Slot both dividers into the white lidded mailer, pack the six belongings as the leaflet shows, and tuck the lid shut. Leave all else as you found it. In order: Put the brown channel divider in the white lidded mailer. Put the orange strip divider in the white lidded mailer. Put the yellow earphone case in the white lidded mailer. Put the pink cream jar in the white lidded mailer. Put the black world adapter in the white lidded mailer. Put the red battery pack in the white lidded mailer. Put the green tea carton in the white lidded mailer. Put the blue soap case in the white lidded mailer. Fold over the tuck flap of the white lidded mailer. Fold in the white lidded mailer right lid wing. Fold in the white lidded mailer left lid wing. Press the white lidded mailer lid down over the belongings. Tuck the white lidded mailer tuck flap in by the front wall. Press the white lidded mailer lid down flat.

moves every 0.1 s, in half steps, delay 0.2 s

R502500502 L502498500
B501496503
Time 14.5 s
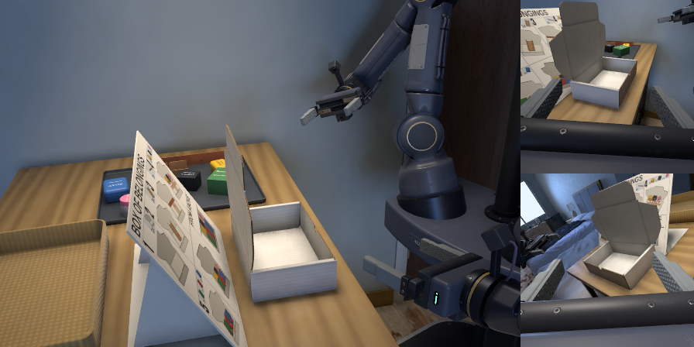C524 R531592538451507413419532549110e599525563 L542603405445507583583513554110e628554390

R502498500 B503485509
B507470518
B510456526
B513446532
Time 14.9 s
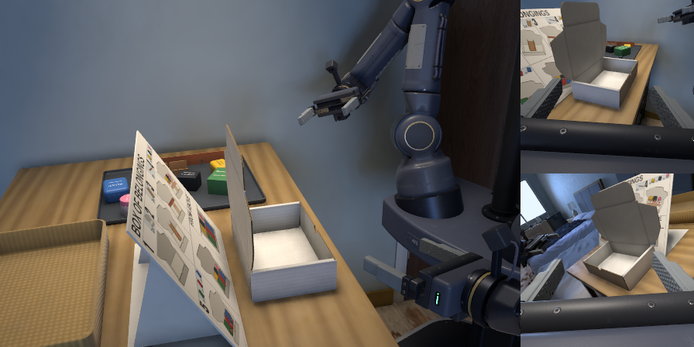C524 R529591539452507413418532548110e597525564 L541603406444507582582513555110e628554392

B514441536
B514442535
L503500499 B513447532
B511454528
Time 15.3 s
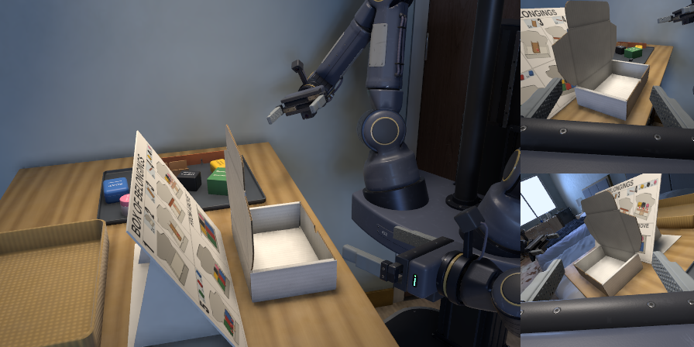C524 R509592546460507408414532540110e577525576 L534603415436507577577513563110e623554407

B508467520
R504498500 B504481511
hold
hold
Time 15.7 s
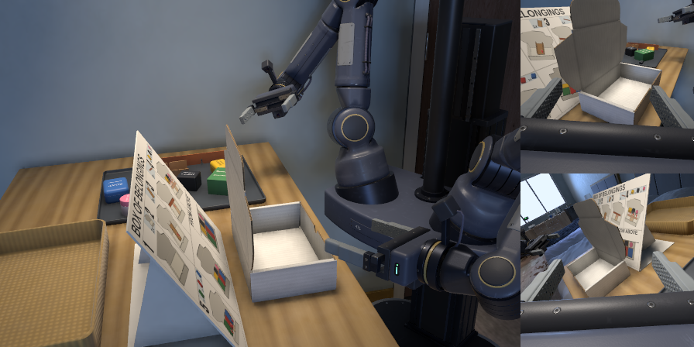C524 R494592549467507406411532533110e558525585 L527603421431507572572513568110e617554420

hold
hold
hold
hold
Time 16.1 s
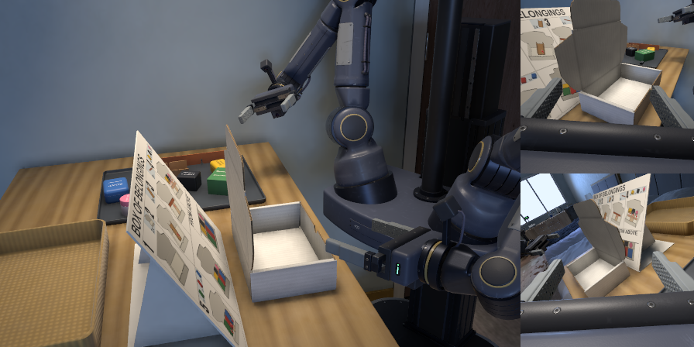C524 R494592549467507406411532533110e556525585 L528603420431507572572513568110e616554421

L503498499
R496502500504494500500 L509498493
R488506497511484500493 L518498484
R474514496520472500500 L529500471
R462520497526462500484 L537500463
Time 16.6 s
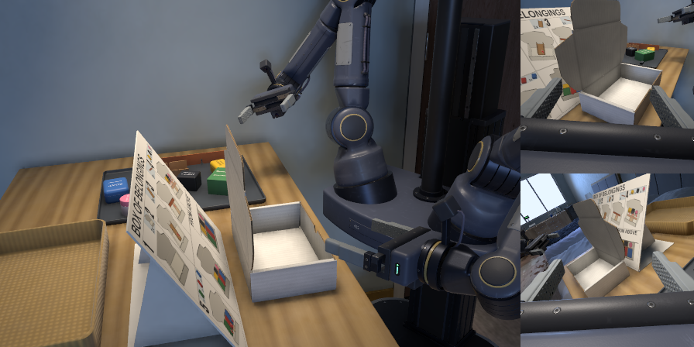C524 R494592549467507406411532533110e556525586 L528603420431507572572513568110e616555421

R452530502532456500500 L534498466
R448536506537454505496 L525498476
R444542514537454509500 L514498488
R445544518538454514496
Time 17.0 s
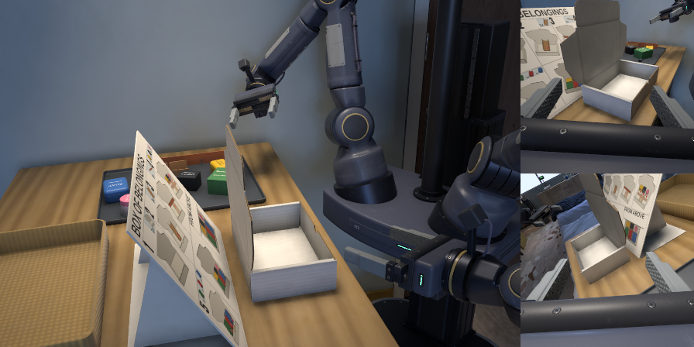C524 R486596548492525403405528515094e542526586 L535603413431507572572513568110e618556420

R445544523536454517500
R449540524533454520500
R450538527529452523500
R453534524527452524500
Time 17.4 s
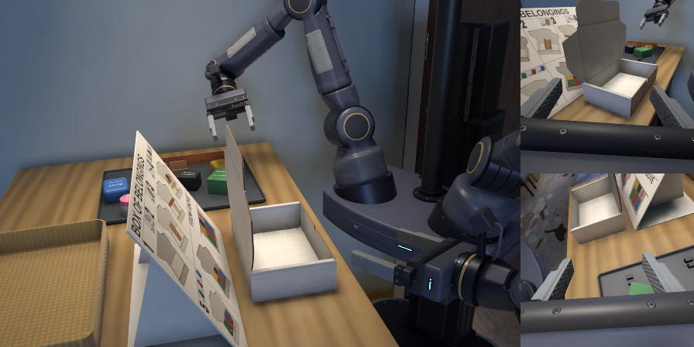C524 R476604551517547414402520492086e523529582 L536603411431507572572513568110e619556420

R455530525524450525500
R458526524522450526497
R460524522519450527500
R460522522517448527500
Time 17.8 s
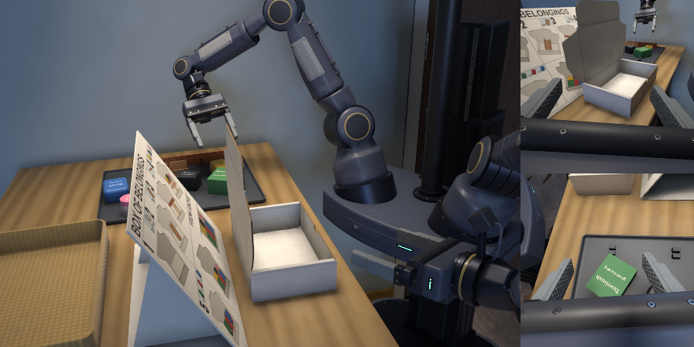C524 R464612556536570438410508457086e510534577 L536603411431507572572513568110e619556420

R461520521513448527500
R459520520513446527500
R458518522511446526500
R454518522509444525500
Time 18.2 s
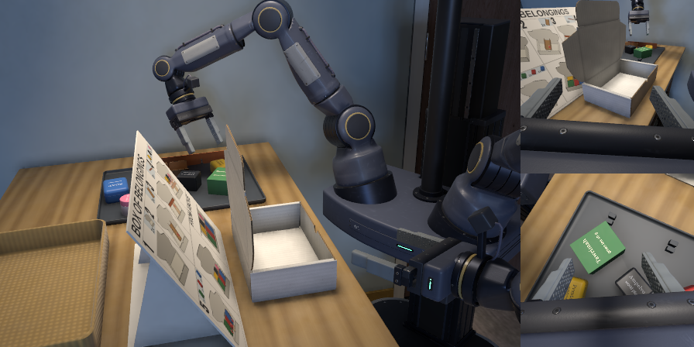C524 R455617561540583461431499427083e503537573 L536603411431507572572513568110e619556420

R448518526506444522500
R440522529505444519500
R427526535505444515500
R416530541507444509500
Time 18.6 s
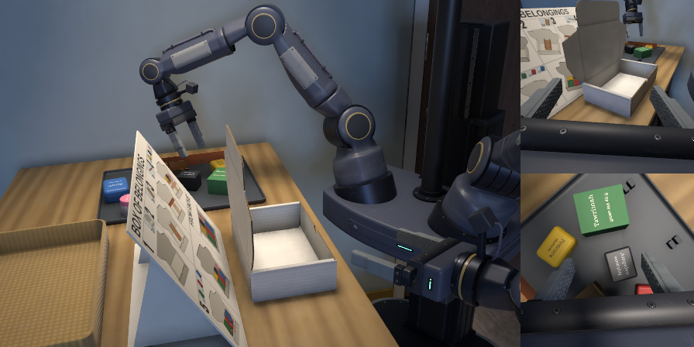C524 R445621565536592482465495406083e498541570 L536603411431507572572513568110e619556420

R412532546506446507500
R419530544505454504500
R439522537505468504500
R459516526503480503500
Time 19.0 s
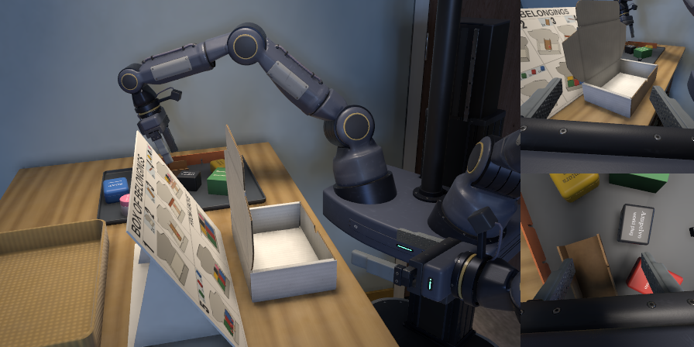C524 R431626572533594498501497400083e486553567 L536603411431507572572513568110e619556420

R479506513
hold
R502498501500500500500
hold
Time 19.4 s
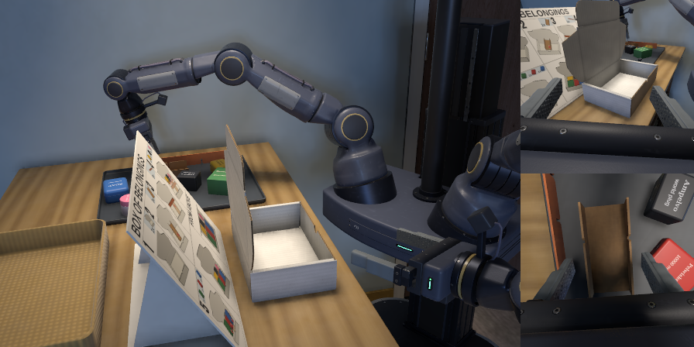C524 R419631579530595506522500402083e478563568 L536603411431507572572513568110e619556420

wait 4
R502496501
hold
hold
hold
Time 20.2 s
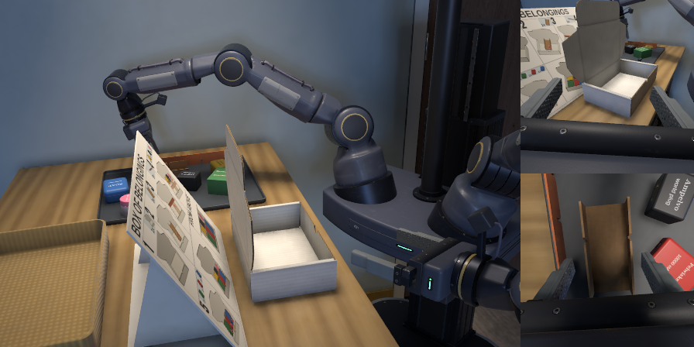C524 R419631579530595506522500402083e478564568 L536603411431507572572513568110e619556420

R504508500
R507518499
R510528498
R509532499502500501497
R506528500
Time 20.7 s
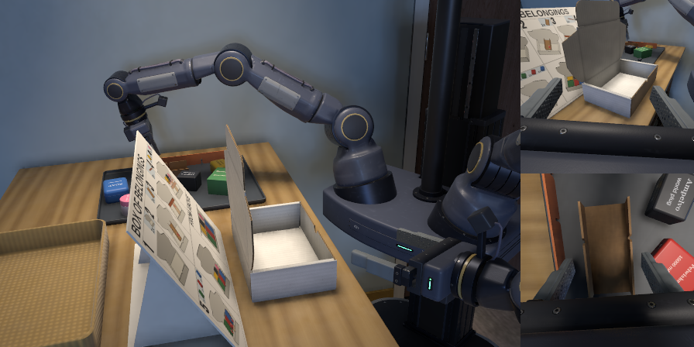C524 R419633579530595506522500402083e478563568 L536603411431507572572513568110e619556420

R506518500
R504508502
R502500501500500500496
hold
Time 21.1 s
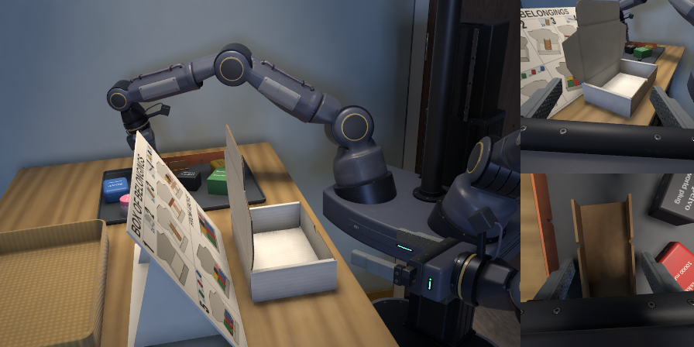C524 R420638578530595507522500402082e478563567 L536603411431507572572513568110e619556420

R502498501500500500497
hold
R502498501499500502497
hold
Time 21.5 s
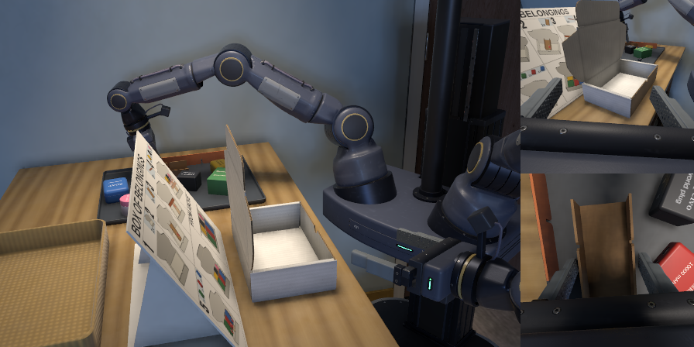C524 R420639578530595507522501402075e478563567 L536603411431507572572513568110e619556420

R502498501500500500497
hold
R502500501500500500497
hold
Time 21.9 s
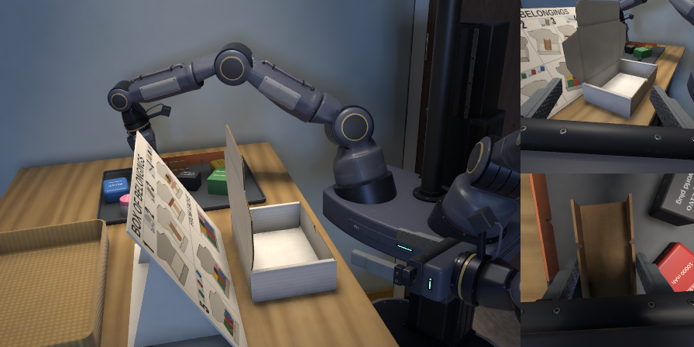C524 R420638579530595507522500402069e478563567 L536603411431507572572513568110e619556420

hold
hold
R503486499
R505472498500496500500
R512450492500488500500
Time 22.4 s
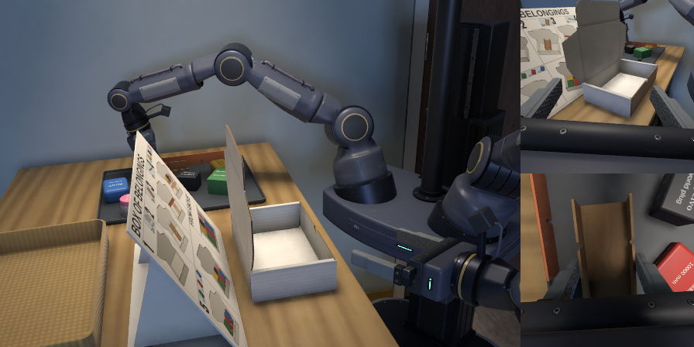C524 R420639579530595507522500402067e478563567 L536603411431507572572513568110e619556420

R520438482499478497500
R532434470500462496500
R543436459500450494500
R552442454500442494500
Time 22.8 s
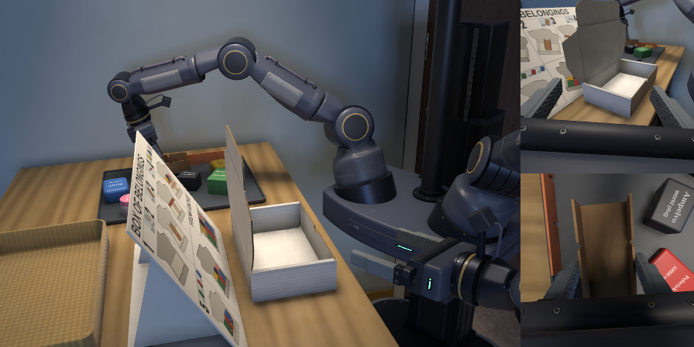C524 R422630577530595509530500404067e481558566 L536603412431507572572513568110e619556420

R558444450500440494500
R561450447499438493500
R560456449499440491500
R565462447499440491500 L502498501
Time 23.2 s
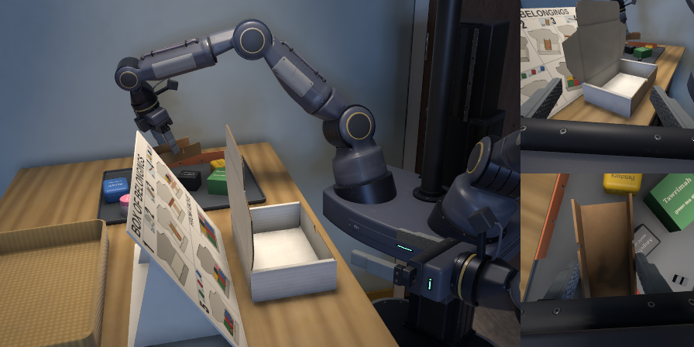C524 R430620569528594520560499420067e492546563 L536603411431507572572513568110e619556420

R568468446498440490500
R570476447498440490500
R572484446496440490500
R575492445495440491500
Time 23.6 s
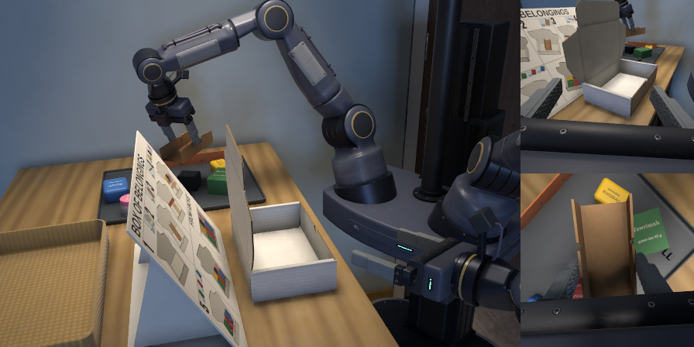C524 R445611557522593531590493457067e504536564 L536603411431507572572513568110e619556420

R574496446494442493500
R578502443492440492500
R578508442492440492500
R579512440492440494500
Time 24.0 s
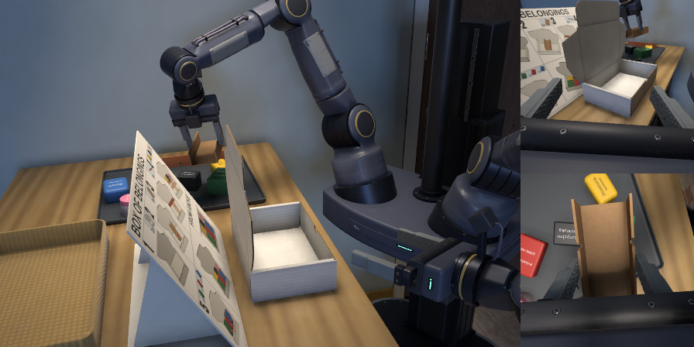C524 R460609545512593536599487499067e514531568 L536603411431507572572513568110e619556420

R581514436491440496500
R580514433490440498500
R577516428489440500500
R576514421488440502500
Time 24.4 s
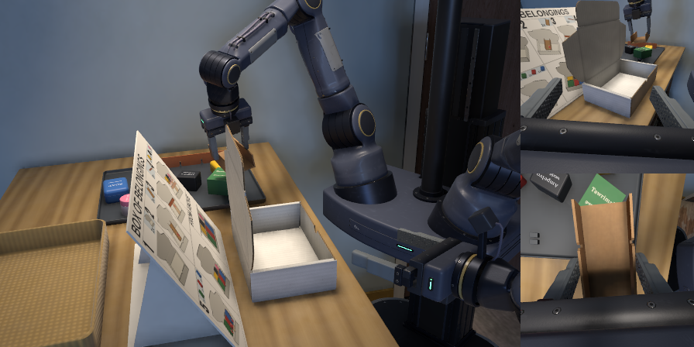C524 R476611532500594534590485542067e520528571 L536603411431507572572513568110e619556420

R571514417490440502500
R562512409490440502500
R557510400490440504500
R545508393491440507500
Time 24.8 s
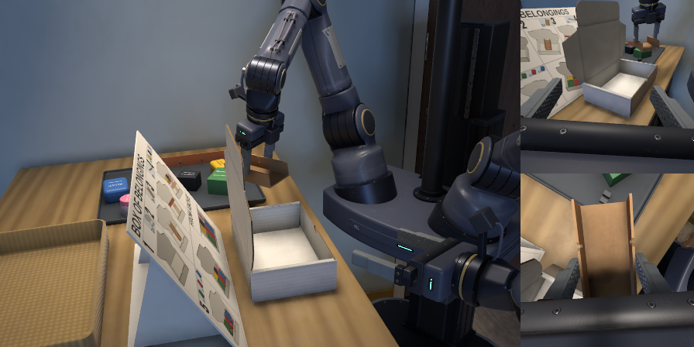C524 R491614516486596524564490576067e522527571 L536603411431507572572513568110e619556420

R533508390491442507500
R518508384493440506500
R508510386493440506500
R503516395496446505500
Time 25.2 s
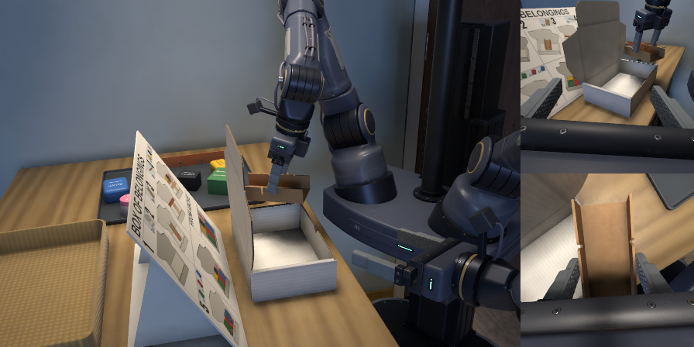C524 R501616494475596510526497596067e520528560 L536603411431507572572513568110e619556420

R500518418496456505500
R497518445497470503500
R497514471497484501500
R496508490497494501500
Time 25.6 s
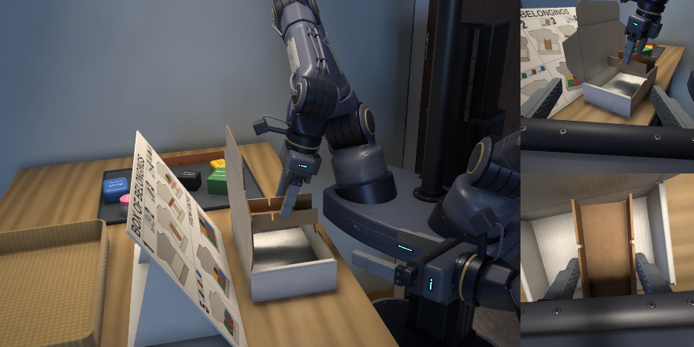C524 R502619473470595497489499599067e516531546 L536603411431507572572513568110e619556420

R498502499
hold
hold
hold
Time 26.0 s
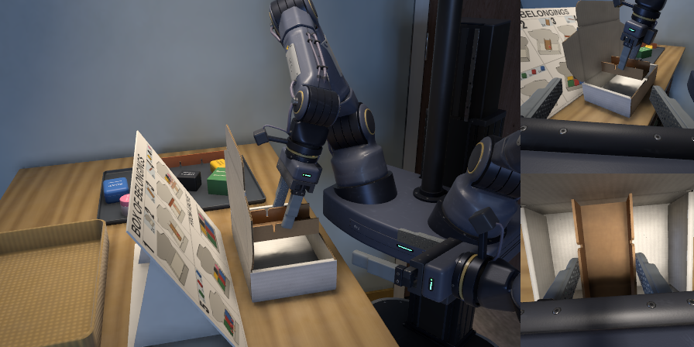C524 R502621469470595494481500598067e515532544 L536603411431507572572513568110e619556420

hold
R498500504
R498500506
hold
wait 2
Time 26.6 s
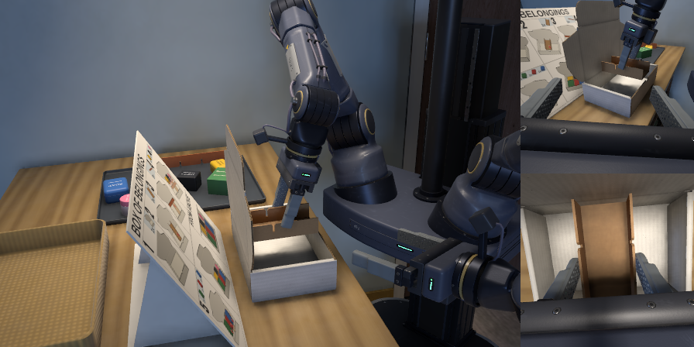C524 R502622469470595493481501598067e515532544 L536603411431507572572513568110e619556420

R500506500
R500516500
R499532502
R498542504
R499550502
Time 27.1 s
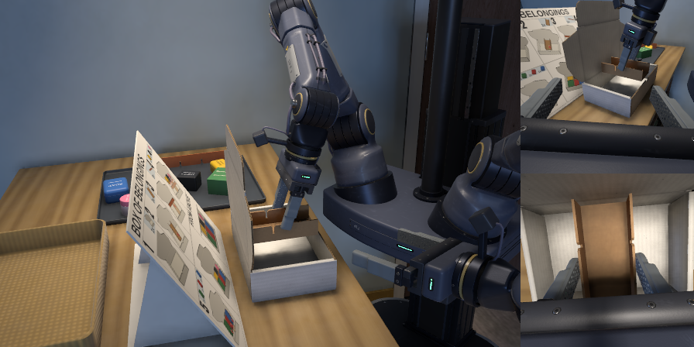C524 R502623469470595493481501598067e514533543 L536603411431507572572513568110e619556420

R501550503
R501544503
R501534503
R499524502
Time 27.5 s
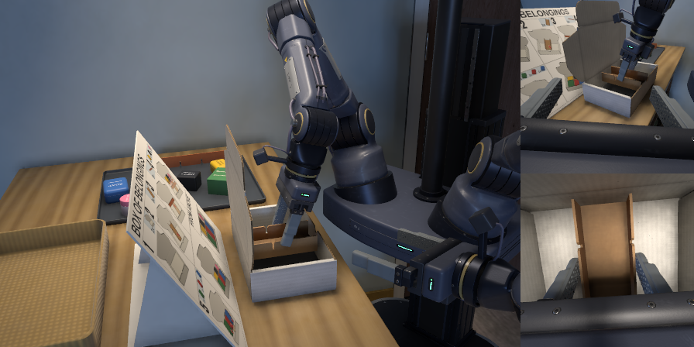C524 R501633469470595494481500598067e513535539 L536603411431507572572513568110e619556420

R499512502500502500509
hold
R501500503
hold
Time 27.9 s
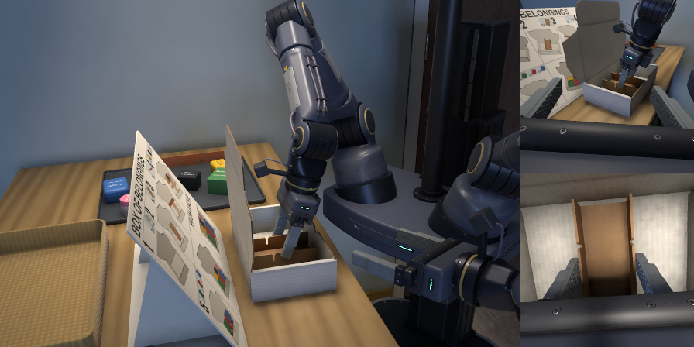C524 R501639469470595494481500598067e512536536 L536603411431507572572513568110e619556420

hold
hold
R501488503
R501476503
R497464507
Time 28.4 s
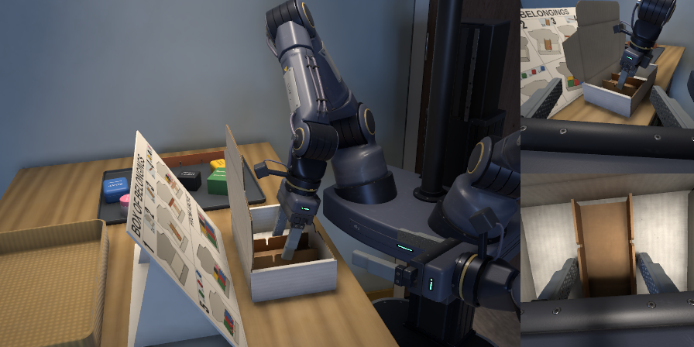C524 R501639469470595494482500598076e512536535 L536603411431507572572513568110e619556420

R492456518499500502500
R484452539500500506500
R474454556502500510500
R463462578504500512500
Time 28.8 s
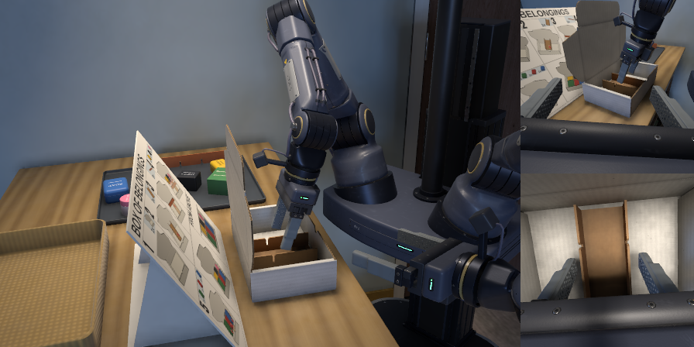C524 R501632471469595494482501598076e513534540 L536603411431507572572513568110e619556420

R455468594505498515490
R451472603504498517500
R447468606505500519475
R445466607505500519500
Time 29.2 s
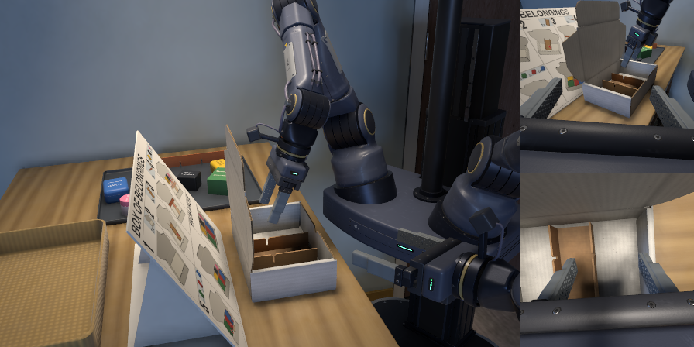C524 R494624485461592495481497598076e517529555 L536603411431507572572513568110e619556420

R443464602505500519460
R443462602505500519470
R442462604505498519477
R443466602503498519500
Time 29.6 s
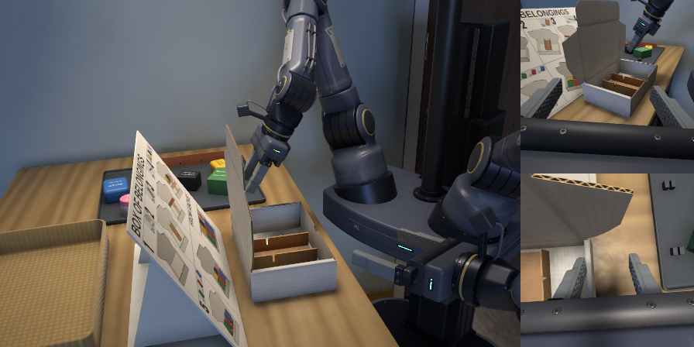C524 R484619503451587497481493598053e525527574 L536603411431507572572513568110e619556420

R443470602501498518500
R444476602499498517500
R444482604499498517500
R445490607497498518500
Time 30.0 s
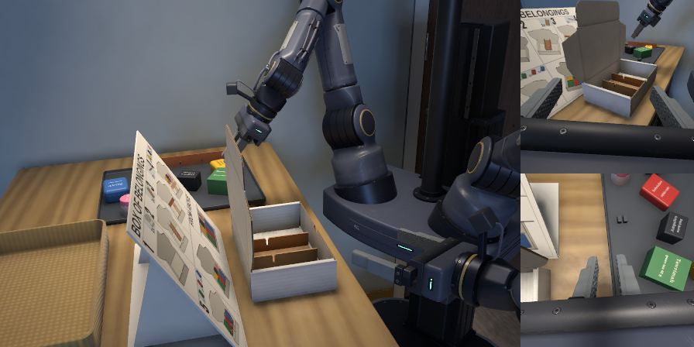C524 R470611527439579498481488597022e537528590 L536603411431507572572513568110e619556420

R447500606495496517500
R452510606494496515500
R454518604493498512500
R458526606492498510500
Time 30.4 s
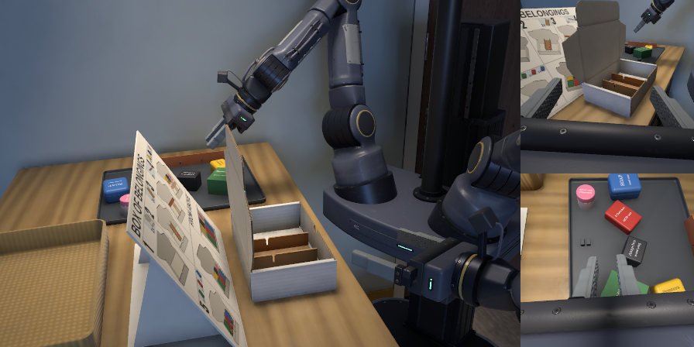C524 R458609548430571495480488597022e550530598 L536603411431507572572513568110e619557420

R461532603490498509500e491494485
R469532591491498505500e477500499
R479532576493498501500e475510524
R482528568496500500500
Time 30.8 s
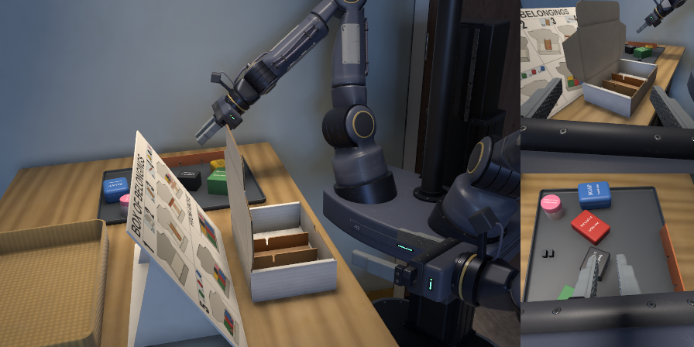C524 R449614569425565489479492597022e553529597 L536603411431507572572513568110e619557420

R479534576494500500500
R478538584494500500500
R480542585496500498500
R485538578496500498500
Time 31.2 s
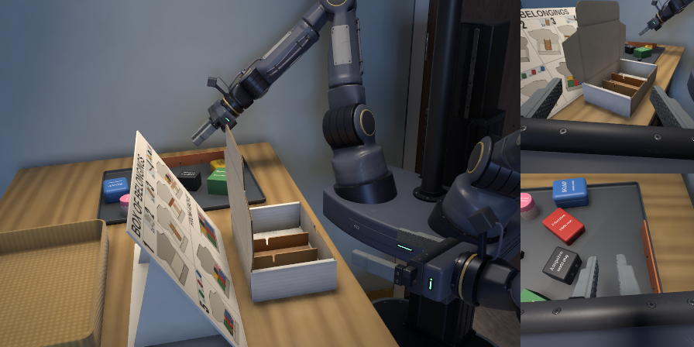C524 R445620584425564485478496598022e548533604 L536603411431507572572513568110e619556420

R489528563
R492518544
R496508524e487500499
R500502511e492496492
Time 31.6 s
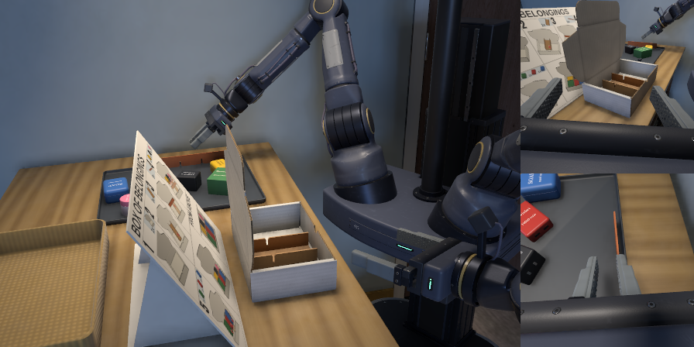C524 R441628600425564483477500597022e543539613 L536603411431507572572513568110e619557420

Re498498495
hold
hold
R502498501498500499500
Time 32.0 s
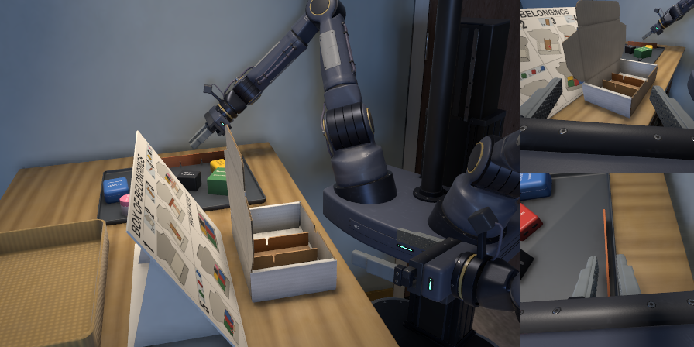C524 R440630603425564483477500597022e541539613 L536603411431507572572513568110e619557420

hold
R500500500
R497508501
R494518500
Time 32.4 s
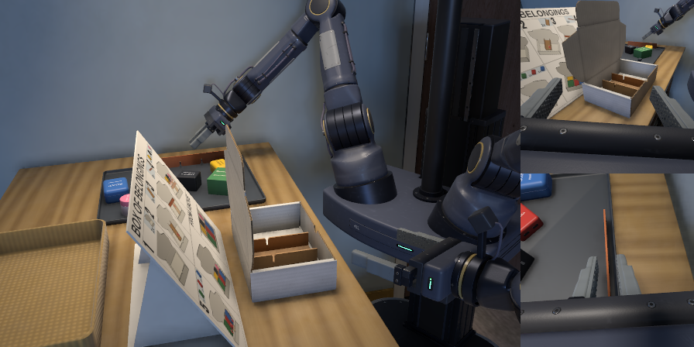C524 R440629603426564483478500597022e541538612 L536603411431507572572513568110e619557420

R490526498
R488530497500500500497
R491526496
R494518498
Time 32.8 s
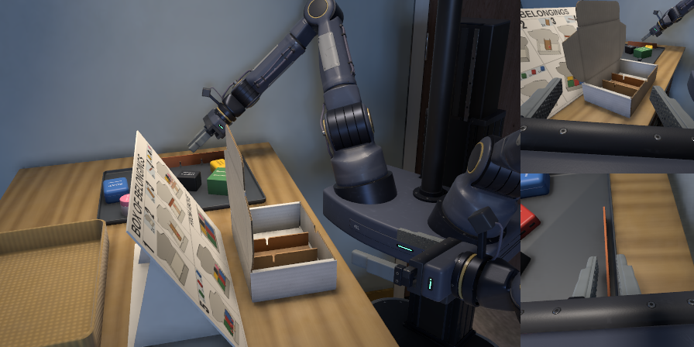C524 R439633602426564483478500597022e540543617 L536603411431507572572513568110e619557420

hold
R500500500500500500497
hold
R502498501500500500497
